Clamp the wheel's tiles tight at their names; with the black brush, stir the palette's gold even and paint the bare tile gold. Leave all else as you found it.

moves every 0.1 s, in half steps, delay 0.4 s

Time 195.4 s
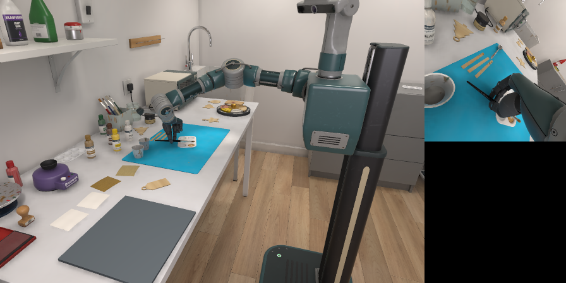C525 R456634539501600500512500599004t515538624i524557625m506556625r491540558l479540552e525557543

R528462499508504549500
R531464499508504549500
R534466498508502549500
R537470498508502549500
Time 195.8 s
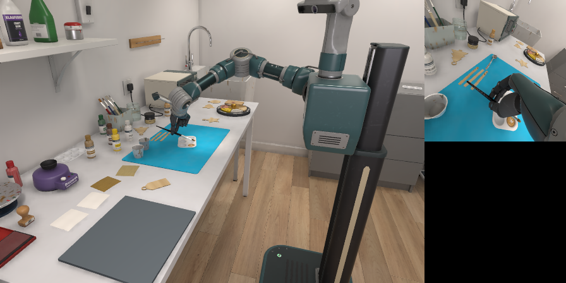C525 R458624540466594506514498599004t515538624i524557625m506556625r490541557l478541551e534550556

R540474497508502549500
R541476496508504549500
R542480497508504549500e504502505
R544486495508502549500e497506498
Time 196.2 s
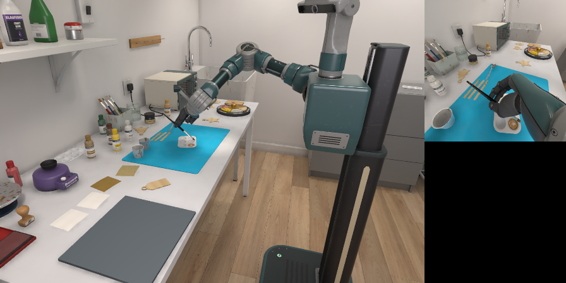C525 R464617540435575512516498599004t515538624i524557625m506556625r490542556l478542551e540546563

R544490495510502550500
R544494495508504546500
R528496496504502531500
hold
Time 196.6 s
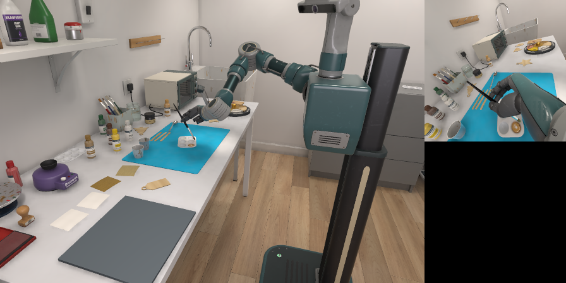C525 R471612540416551517519499598004t515538624i524557625m506556625r490542556l478542551e542546565

hold
hold
hold
hold
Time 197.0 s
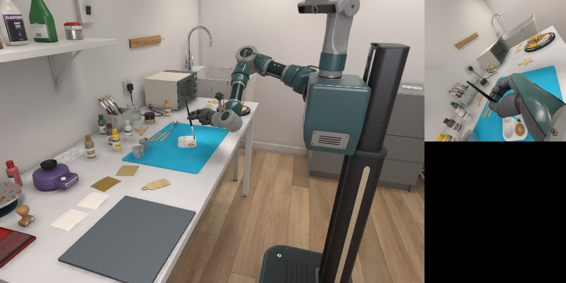C525 R478609540405526519520500598004t515538624i524557625m506556625r490542556l478542551e540551565

R488508493
R477518488
R480528487500502500500
R489532492
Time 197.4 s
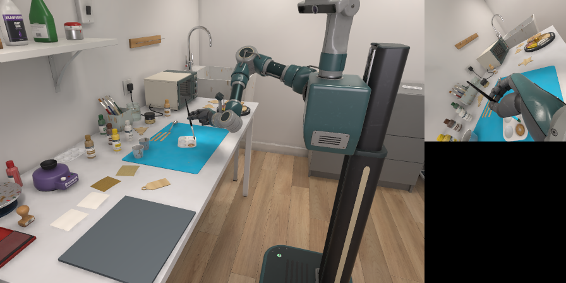C525 R477610540405526520520500598004t515538624i524557625m506556625r490542556l478542551e540551565

R498522496
hold
hold
hold
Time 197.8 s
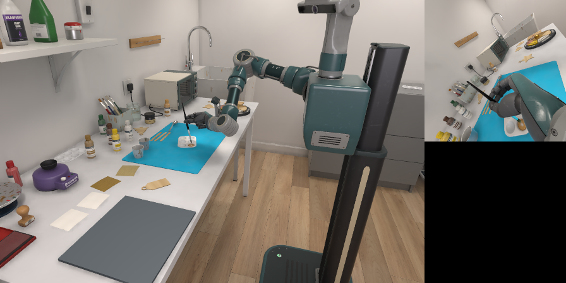C525 R473615538406526521521500598004t515538624i524557625m506556625r490542556l478542551e536555561

hold
hold
hold
R501500498
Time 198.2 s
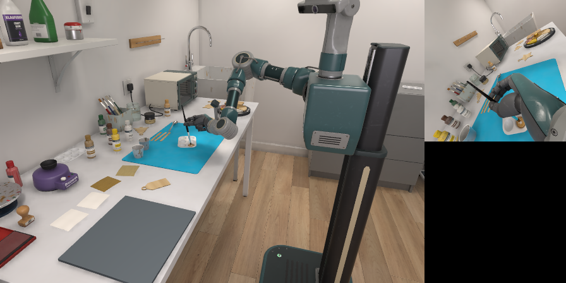C525 R474616538406526520521500598004t515538624i524557625m506556625r490542556l478542551e536556561

R500502497
R500504497
R501504498
R501504498t500515495i498492497r500501500
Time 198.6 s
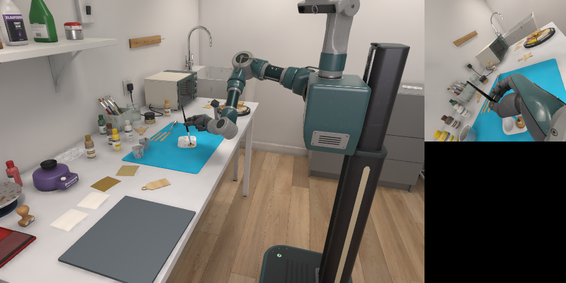C525 R473616538406526520521500598004t515538624i524557625m506556625r490542556l478542551e536556561

R501504498
R502504497
R501498498
R501498498
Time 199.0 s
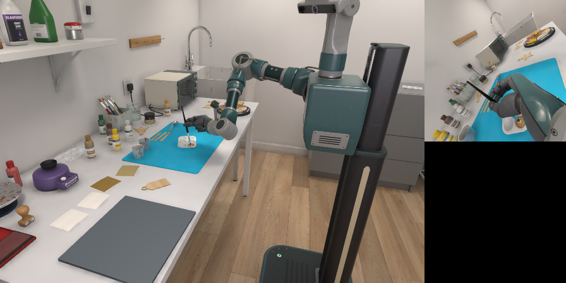C525 R473617538406526520521500598004t515538624i524557625m506556625r490542556l478542551e536557561

hold
hold
hold
hold
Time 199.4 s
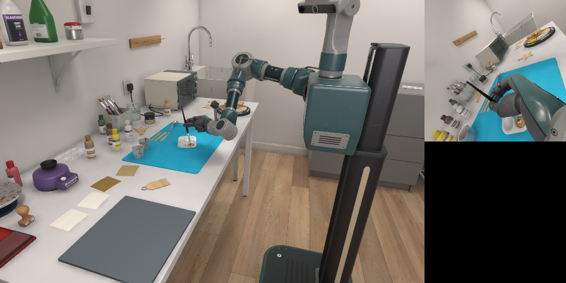C525 R473617538406526520521500598004t515538624i523557625m506556625r490543556l478542551e536557561

R499498494
R499496492
R496496495
R496498502
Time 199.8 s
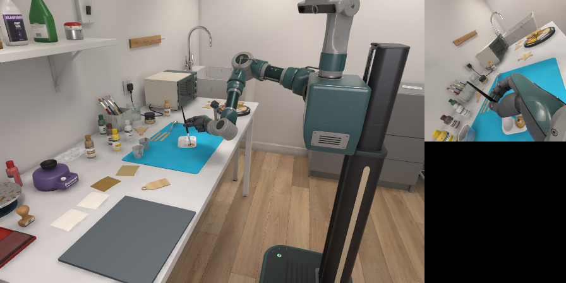C525 R473617538406526520521500598004t515538624i523557625m506556625r490543556l478542551e536557561

R500498507
R505498506
R510498503
R511498498
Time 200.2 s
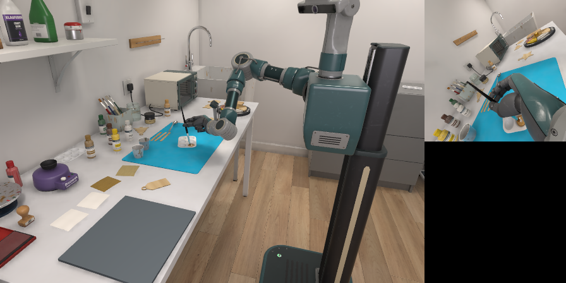C525 R472617538406526520521500598004t515538624i523557625m506556625r490543556l478542551e536557561

R509500494
R507500490
R504500488
R501498486
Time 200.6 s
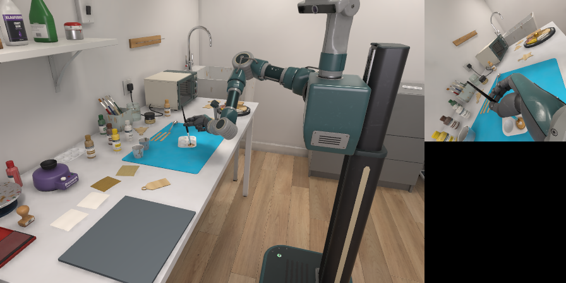C525 R474617539406526520521500598004t515538625i523557625m506556625r490543556l478542551e537556562

R496498489
R493498492
R491500498
R492500501
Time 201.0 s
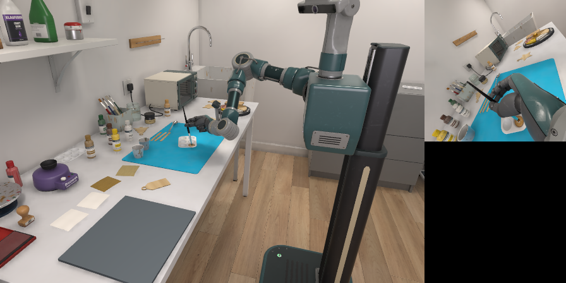C525 R475617537406526520521500598004t515538625i523557625m506556625r490543556l478542551e536557561

R494498505
R497498508
R504498508
R508500506
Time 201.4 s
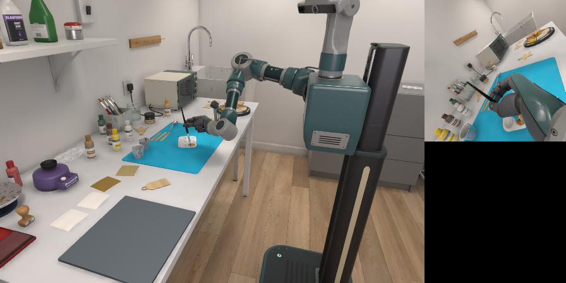C525 R473617537406526520521500598004t515538625i523557625m506556625r490543556l478542551e535557560

R510498503
R511498498
R509498494
R507500490
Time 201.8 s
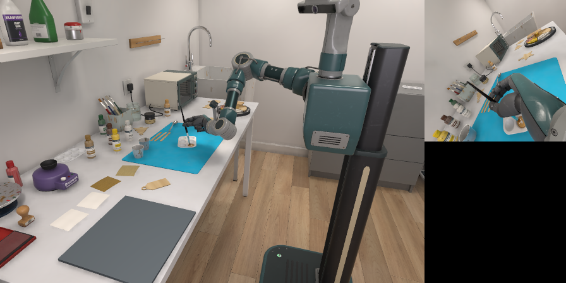C525 R473617539406526520521500598004t515538625i523557625m506556625r490543556l478542551e536557561

R504500488
R502498487
R496498489
R493500492
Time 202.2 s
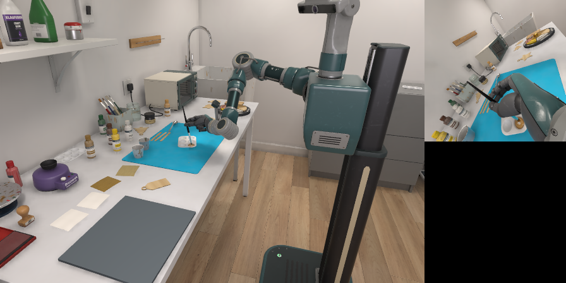C525 R474617539406526520521500598004t515538625i523557625m506556625r490543556l478542551e537556562

R491500498
R492498501
R494498505
R497498508
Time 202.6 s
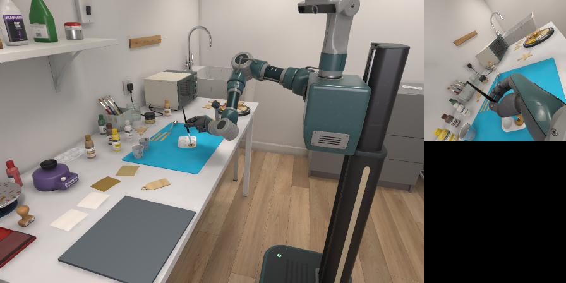C525 R474617537406526520521500598004t514538625i523557625m506556625r490543556l478542551e535557560

R504500508
R508500506
R510498503
R511498498
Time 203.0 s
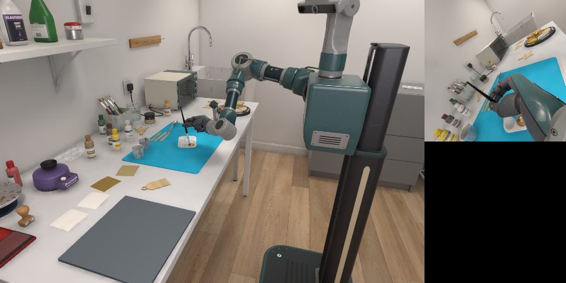C525 R472617538406526520521500598004t514538625i523557625m506556625r490543556l478542551e536557561

R509498494
R507500490
R504500488
R501498486
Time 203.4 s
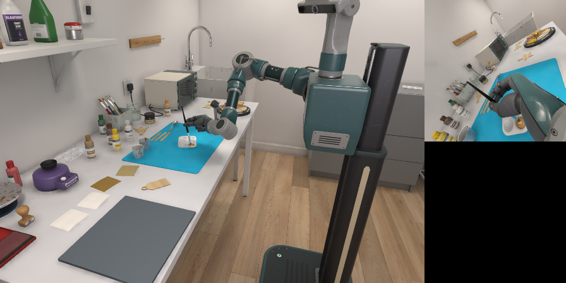C525 R474617539406526520521500598004t514538625i523557625m506556625r490543556l478542551e537557562

R496498489
R493500492
R491500498
R492498501
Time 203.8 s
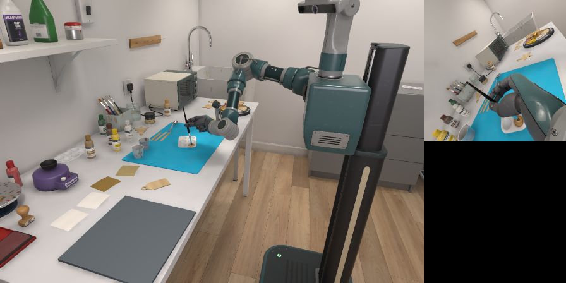C525 R475617537406526520521500598004t514538625i523557625m506556625r490543556l478542551e536557561

R494498505
R498498506
R504500508
R507500508
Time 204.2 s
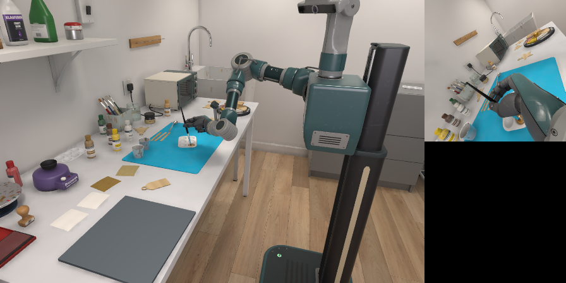C525 R473617537406526520521500598004t514538625i523557625m506556625r490543556l478542551e535557560

R509498504
R511498498
R510498493
R508500489
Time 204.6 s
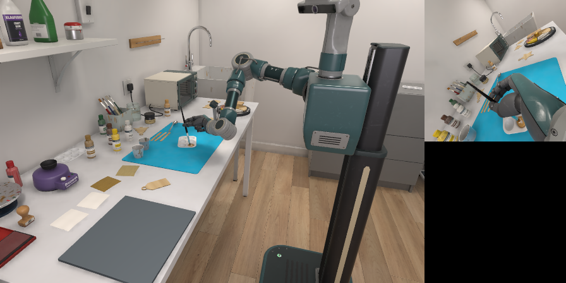C525 R473617539406526520521500598004t514538625i523557625m506556625r490543556l478542551e536557561

R504498488
R501498488
R496500489
R493500492
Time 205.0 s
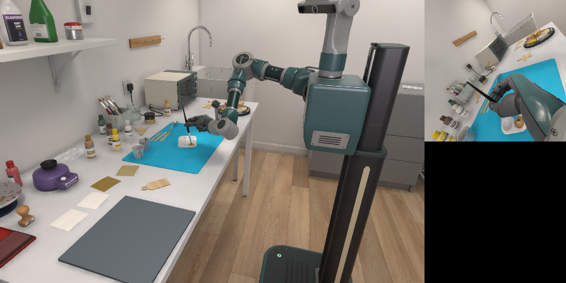C525 R475617538406526520521500598004t514538625i523557625m506556625r490543556l478542551e536557562

R492500497
R492498501
R494498505
R497498508
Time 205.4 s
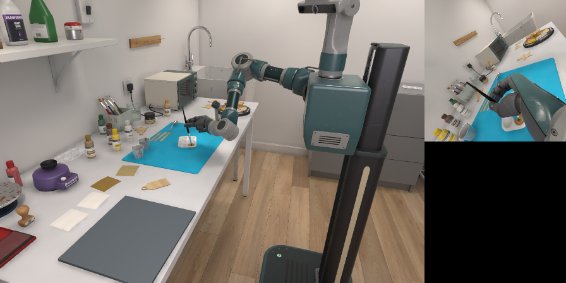C525 R474617537406526520521500598004t514538625i523557625m506556625r490543556l478542551e535557560

R504500508
R507498508
R510498503
R511498498
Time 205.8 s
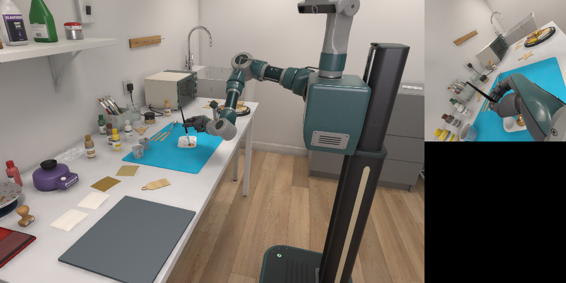C525 R472617538406526520521500598004t514538625i523557625m506556625r490543556l478542551e536557561

R510500493
R507500490
R504498488
R500498487
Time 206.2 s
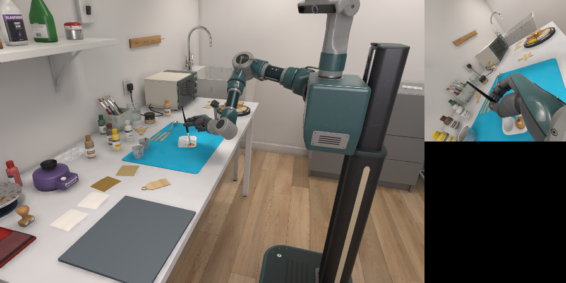C525 R474617539406526520521500598004t514538625i523557625m506556625r490543556l478542551e537557562

R496500489
R493500492
R492498497
R492498501
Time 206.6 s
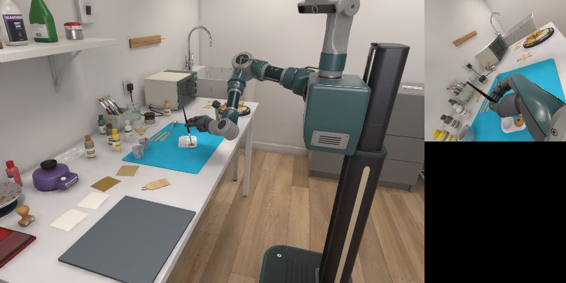C525 R475617538406526520521500598004t514538625i523557625m506556625r490543556l478542551e536557562

R494498505
R498498509
R503498510
R507500508
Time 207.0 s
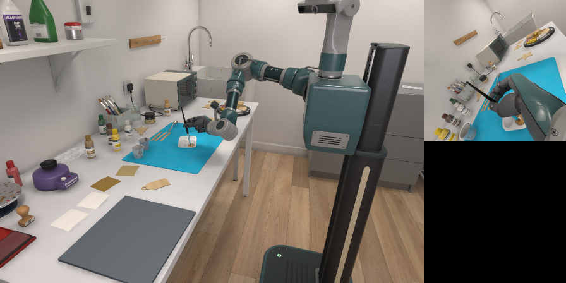C525 R473617537406526520521500598004t514538625i523557625m506556625r490543556l478542551e535557560

R509500502
R511498498
R510498493
R509500492
